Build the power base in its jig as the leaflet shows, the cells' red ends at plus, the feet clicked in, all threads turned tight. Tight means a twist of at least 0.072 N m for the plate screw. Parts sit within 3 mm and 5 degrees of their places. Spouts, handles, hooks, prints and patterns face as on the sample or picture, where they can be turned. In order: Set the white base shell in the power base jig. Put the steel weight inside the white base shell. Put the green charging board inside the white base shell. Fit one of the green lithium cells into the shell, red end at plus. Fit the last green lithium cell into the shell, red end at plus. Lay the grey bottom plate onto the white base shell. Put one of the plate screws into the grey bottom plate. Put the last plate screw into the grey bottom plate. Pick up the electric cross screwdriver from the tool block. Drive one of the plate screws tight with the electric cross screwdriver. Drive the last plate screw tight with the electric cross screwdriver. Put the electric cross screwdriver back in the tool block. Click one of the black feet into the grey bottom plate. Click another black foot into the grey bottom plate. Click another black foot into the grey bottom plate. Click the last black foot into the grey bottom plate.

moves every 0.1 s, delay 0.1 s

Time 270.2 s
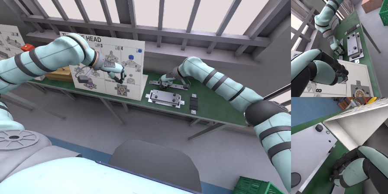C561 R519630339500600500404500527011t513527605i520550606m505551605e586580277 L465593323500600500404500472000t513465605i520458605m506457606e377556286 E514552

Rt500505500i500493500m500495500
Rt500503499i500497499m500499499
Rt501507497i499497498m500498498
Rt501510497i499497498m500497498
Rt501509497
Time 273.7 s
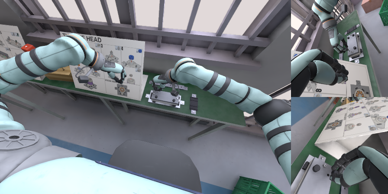C561 R508619328500600500415500552006t513529604i521547605m506549605e590578277 L465594323500600500404500472000t513465605i520458605m506458606e377556286 E514552

hold
hold
hold
hold
R501499499
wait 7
Rt502509498
hold
hold
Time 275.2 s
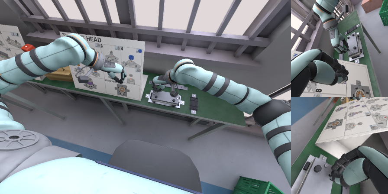C561 R508619328500600500415500552006t513529604i521547605m506549605e590578276 L465594323500600500404500472000t513465605i520458605m506458606e377556286 E514552

hold
hold
hold
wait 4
R500501498
R501504497
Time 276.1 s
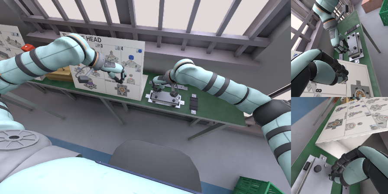C561 R508619328500600500415500552006t514529605i521547605m506549605e589578276 L465594323500600500404500472000t513465605i520458605m506458606e377556286 E514552

R501505498
R501505499
hold
hold
R500499498
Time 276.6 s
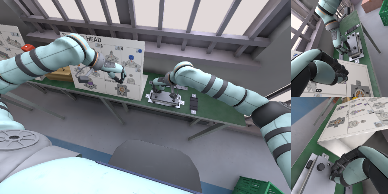C561 R508622328500600500415500552006t514529605i521547605m506549605e589579276 L465594323500600500404500472000t513465605i520458605m506458606e377556286 E514552

hold
hold
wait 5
Rt500509497
hold
Rt500505498i499497499m500497499
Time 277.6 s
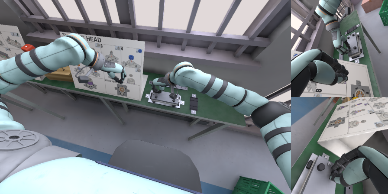C561 R508622327500600500415500552006t514529605i521547605m506549605e589579276 L465594323500600500404500472000t513465605i520458605m506458606e377556286 E514552

Rt500501500i500499500m500499500
Rt500499500i500501500m500501500
Rt501499500i500502500m500502500
Rt501498500i500502500m500502500
Rt501498500i500503500m500503500
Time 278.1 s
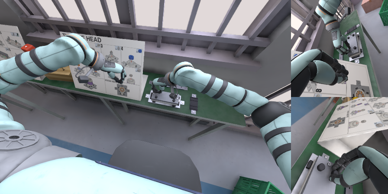C561 R508622327500600500415500552010t514527605i521549606m506551605e589579276 L465594323500600500404500472000t513465605i520458605m506457606e377556286 E514552

Rt500494500i500507500m500507500
Rt499496500m500505500
Ri499505500m500502500
hold
hold
hold
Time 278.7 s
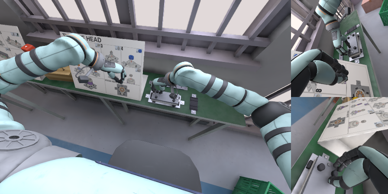C561 R508622327500600500415500552021t513523605i520556606m506556605e589579276 L465594323500600500404500472000t513465605i520458605m506458606e377556286 E514552

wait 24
R500492500
R498486502
R493490506
R489496509
R492499506
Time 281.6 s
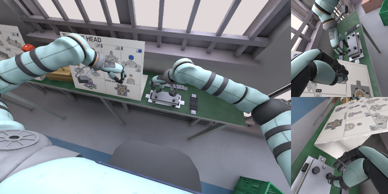C561 R506618330500600500415500552021t513523605i520556606m506556605e586577279 L465594323500600500404500472000t513465605i520458605m506458606e377556286 E514552

R497501501
R501502499
R502504499
R501506499
R500509498
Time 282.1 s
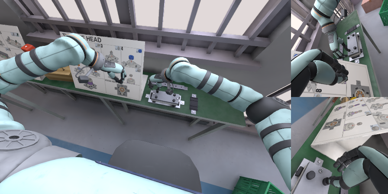C561 R504620331500600500415500552021t513523605i520556606m506556605e585578279 L465594323500600500404500472000t513465605i520458605m506458606e377556286 E514552

R501512499
R501513499
R501514500
R501512500t501499500
R501506500501500501500
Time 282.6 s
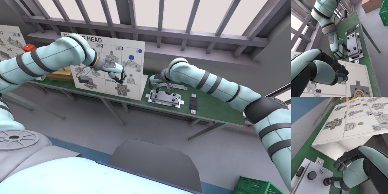C561 R504621332501600500415501552021t512523604i520556606m506556605e584578281 L465594324500600500404500472000t513465605i520458605m506458606e377557287 E514552

R501499501
R501493501
R500489499t500500501
R500491497t500500501
R501495497
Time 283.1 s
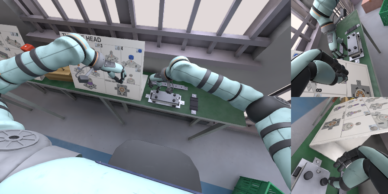C561 R504618331500600500415500552022t513522604i520556606m506556605e585576279 L465594323500600500404500472000t513465605i520458605m506458606e377556285 E514552

hold
hold
hold
hold
hold
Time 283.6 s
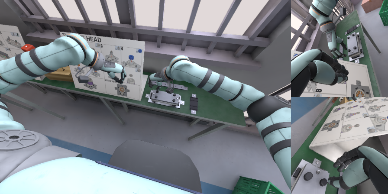C561 R504618331500600500415500552022t513522605i520556606m506556605e585577279 L465594323500600500404500472000t513465605i520458605m506458606e377556286 E514552

hold
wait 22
R502489498500501500500
R506480496500502500500t500495500i500505500m500506500 Lt500500499i500498500m500498499
R520480489500502500500t500491500i500509500m500510500 Lt500511500i501489501m500488500
R535483481500503500500 Lt500520500i501480501m501480501
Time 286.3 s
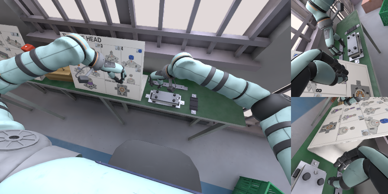C561 R508612329500600501416500554030t513518605i520560606m506561605e590573278 L465594323500600500404500472000t513466604i521455605m506455605e377556285 E514552

R544484476500504501500 Lt500521500i500483500m500480500
R548485473499504500500 Li499486499
R549485473499504500500 Li499492499
R549485473499504500500
R549485473499504500500
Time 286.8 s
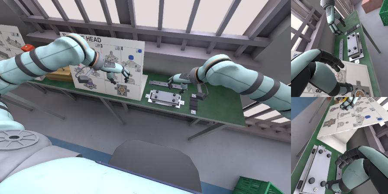C561 R533604316500600501421499561040t513513605i520565606m506566605e613566261 L464594323500600500404500472039t513486604i520435605m506435605e376556286 E514552

R550485473499505500500e533481455
R550485473499505500500
R548485474500504499500
R544486476500503499500
R539488479499503500500
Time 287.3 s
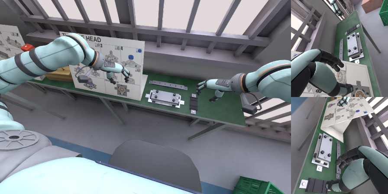C561 R559596303500600501426499567040t513513605i520565606m506566605e628552235 L464593323500600500404500472040t513487604i520434605m506435605e376556286 E514552

R529491484499503500500
R520493489
R510496494
hold
hold
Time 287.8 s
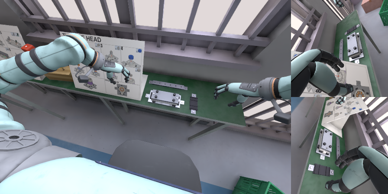C561 R569593298500600500428500569040t513513605i520565606m506566605e630544224 L464593323500600500404500472040t513487604i520434605m506435605e377556286 E514552

hold
hold
hold
hold
hold
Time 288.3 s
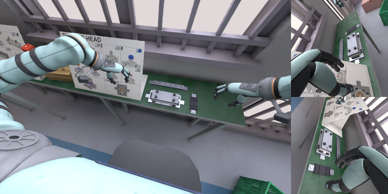C561 R569593298500600500428500569040t513513605i520565606m506566605e630544224 L464593323500600500404500472040t513487604i520434605m506435605e376556286 E514552

hold
hold
hold
hold
hold
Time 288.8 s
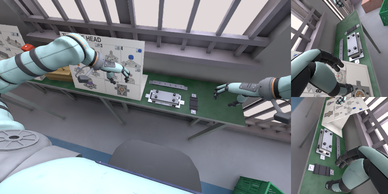C561 R569593298500600500428500569040t513513605i520565606m506566605e630544224 L464593323500600500404500472040t513487604i520434605m506435605e376556286 E514552

done
